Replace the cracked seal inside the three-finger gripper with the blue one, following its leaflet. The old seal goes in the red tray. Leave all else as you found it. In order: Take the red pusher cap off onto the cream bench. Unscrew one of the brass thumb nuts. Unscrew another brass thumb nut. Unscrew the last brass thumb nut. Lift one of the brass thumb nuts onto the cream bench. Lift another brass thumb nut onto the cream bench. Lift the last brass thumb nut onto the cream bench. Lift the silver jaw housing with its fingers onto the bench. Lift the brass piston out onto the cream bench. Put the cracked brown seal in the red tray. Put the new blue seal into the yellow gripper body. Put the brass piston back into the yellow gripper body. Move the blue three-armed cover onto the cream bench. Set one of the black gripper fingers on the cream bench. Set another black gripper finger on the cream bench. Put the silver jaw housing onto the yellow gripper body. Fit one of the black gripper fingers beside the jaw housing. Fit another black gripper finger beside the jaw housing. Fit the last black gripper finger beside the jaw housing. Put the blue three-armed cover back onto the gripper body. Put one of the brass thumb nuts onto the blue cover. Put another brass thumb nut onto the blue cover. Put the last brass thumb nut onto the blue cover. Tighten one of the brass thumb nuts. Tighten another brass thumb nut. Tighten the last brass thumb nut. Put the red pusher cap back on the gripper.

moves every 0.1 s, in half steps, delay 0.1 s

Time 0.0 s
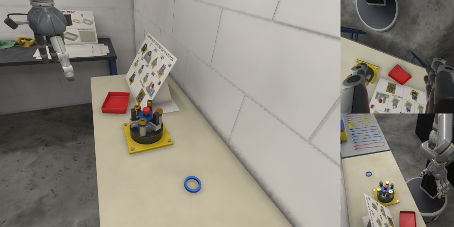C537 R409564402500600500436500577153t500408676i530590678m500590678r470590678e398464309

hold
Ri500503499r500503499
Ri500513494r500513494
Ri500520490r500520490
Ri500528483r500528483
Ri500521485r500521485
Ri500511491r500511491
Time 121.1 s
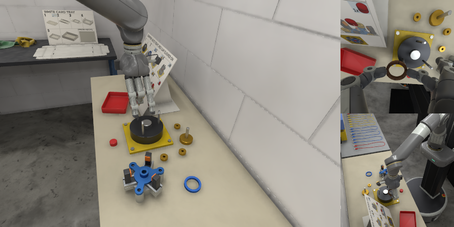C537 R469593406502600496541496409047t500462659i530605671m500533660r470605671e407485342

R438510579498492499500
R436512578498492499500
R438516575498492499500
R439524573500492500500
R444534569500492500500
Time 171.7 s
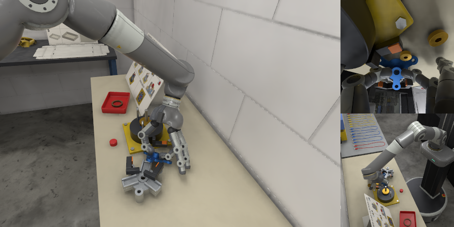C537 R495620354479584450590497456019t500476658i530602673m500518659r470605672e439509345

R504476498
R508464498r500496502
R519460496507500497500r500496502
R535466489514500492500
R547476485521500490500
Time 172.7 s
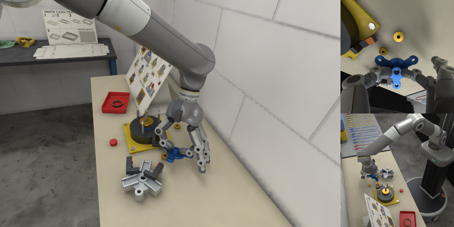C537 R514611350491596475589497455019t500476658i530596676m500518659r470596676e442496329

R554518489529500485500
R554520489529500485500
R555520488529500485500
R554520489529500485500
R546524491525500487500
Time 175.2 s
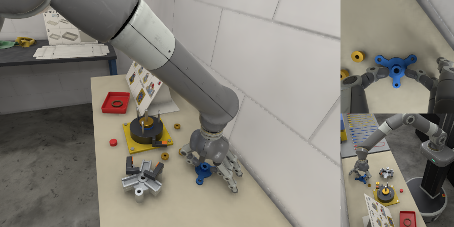C537 R536624346510599510588495454037t500469657i530611667m500529660r470612667e453498315

Ri500511492r500510492
Ri500506495
Ri500502498
Ri500502498r500502499
hold
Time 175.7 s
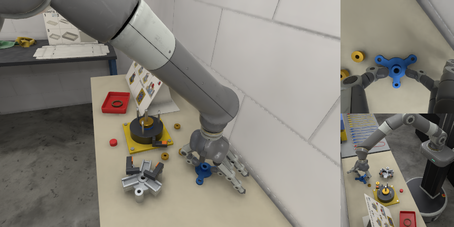C537 R536624346510599510588496454038t500468658i530622659m500529660r470625657e453498315

hold
R499480502
R494460501497500501500
R481454500488500507500
R466462502480500513500i500503497
R456468503473500516500
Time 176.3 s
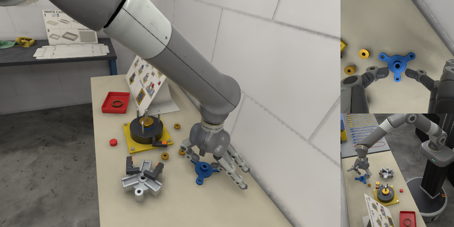C537 R533616346507600504589496454038t500468658i530623659m500529660r470625657e449495318

R446472499469500518500t500501500m500499500
R443474500465500521500
R445478501464500522500
R445478501464500522500
R443478500465500521500i500503498
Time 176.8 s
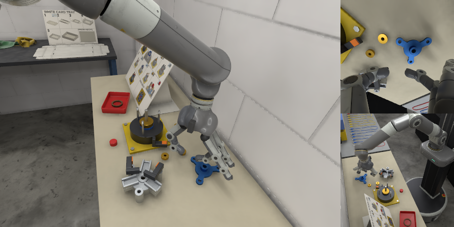C537 R518609345489596475589498455036t500469657i530622659m500528660r470625657e444498330

R440486497469500518500t500501500i500504496
R441496496476500516500t500500501i500502498
R449506494485500509500t500502499i500499500m500496498r500499501
R461512494492500505500t500502500i500500501m500498500r500499500
R481508497t500503499i500498502m500495498r500499501
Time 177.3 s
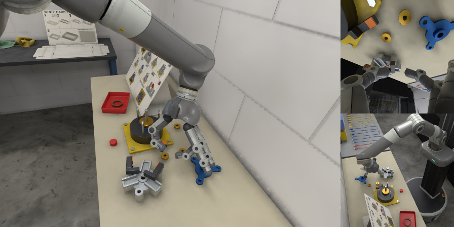C537 R503607344478587456589499455033t500470658i530623658m500526659r470625657e439500336

R496502500t500499500i500501499m500500501r500501499
R500500500t500500501m500501501
Rt500500501
R499502497i500501499
R495514492498500499500
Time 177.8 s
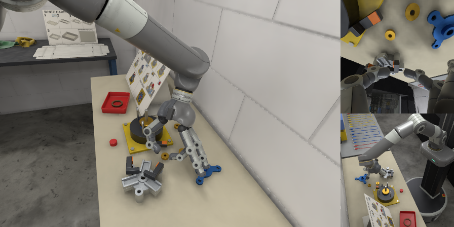C537 R501607343478587456589500455032t500471658i530624657m500526660r470623659e439500336

R491526485498498496500r500503497
R488532481497498493500
R488530481497500493500
R492524486
R496516491
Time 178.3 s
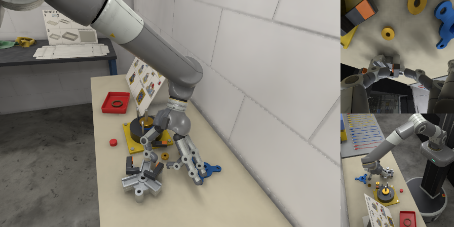C537 R499615339481586453589495455032t500471658i530624657m500526660r470622659e438500338

R499508494
hold
hold
Rt500505500m500496500r500502498
Rm500495500
Rt500505500m500495500
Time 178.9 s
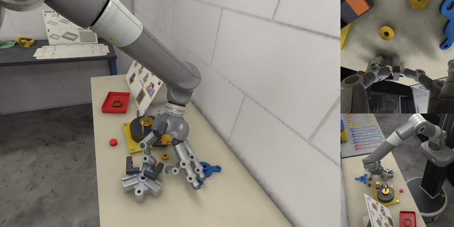C537 R499616338481586453589495455028t500473658i530624657m500524660r470622660e438500338

Rt500504500m500495500r500503497
Rm500495500
Rt500503500m500495500
Rt500504499m500495500
Rt500501498i500500501m500497498
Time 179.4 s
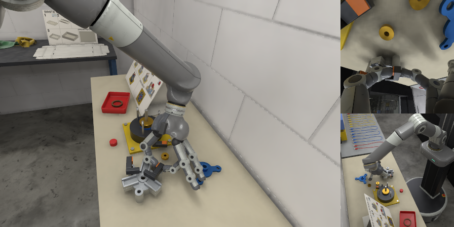C537 R499616338481586453589495455016t500478659i530624657m500517661r470621660e438500338

Rt500504497i500497503m500491495r500501499
Rt500508495i500493506m500485491r500497503
Rt500509495i500493506m500484491r500493505
Rt500511495i500492506m500484492r500492506
Ri500492506r500492506
Ri500492506r500492505
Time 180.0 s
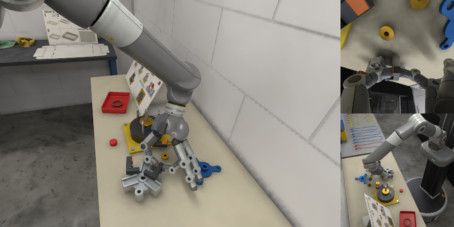C537 R499616338481586453589495455014t500479657i530616664m500515659r470613666e438500338

Ri500492505r500494504
Ri500492505
Ri500492505r500495503
Ri500492505m500484491r500496502
R500490500
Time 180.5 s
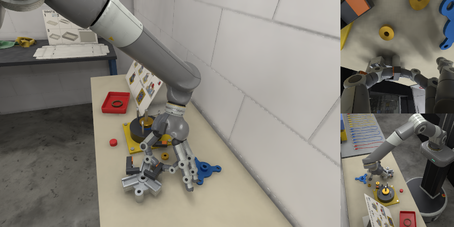C537 R499616338481586453589495455013t500479658i530604672m500516659r470604672e438500338

R501480498503500499500i500496502r500498501
R510472492510498495500r500497501
R520470484518498490500
R528474478526498488500i500498500r500497501
R536482473533498485500r500496502
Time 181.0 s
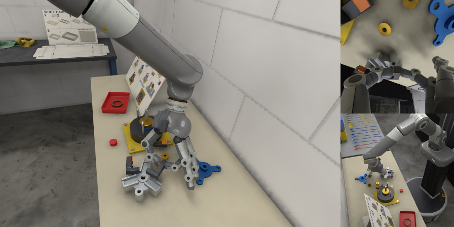C537 R502611336486592462590495456013t500479658i530598675m500516659r470599674e436491329

R540488471537498483500i500497501r500495502
R540490471540498482500
R538492470540498482500
R535494470541496481500
R533498474543496480500
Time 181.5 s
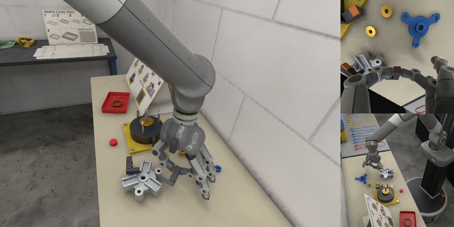C537 R513609329502600497590497457013t500479658i530595676m500516659r470594676e435479309

R531500474543498480500e507480419
R528502475542498482500e509488425
R525504476541498481500e517496425
R524506477541498481500e521504426
R523506479540498482500e526512426
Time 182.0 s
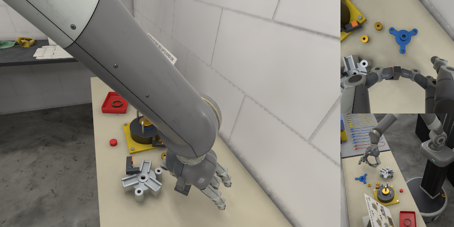C537 R521609323519592535591497458013t500479658i530595676m500516659r470594676e439477289

R525506480538498481500e530520422
R526506478540498482500e536528414
R526506478540498482500
R527510479543498480500
R526512481542498482500
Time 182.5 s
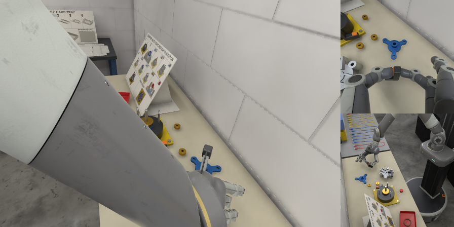C537 R528611318531570564591497459013t500479658i530595676m500516659r470594676e449486266

R521520485530498486500
R512526493518500490500
R506518499510500495500
hold
hold
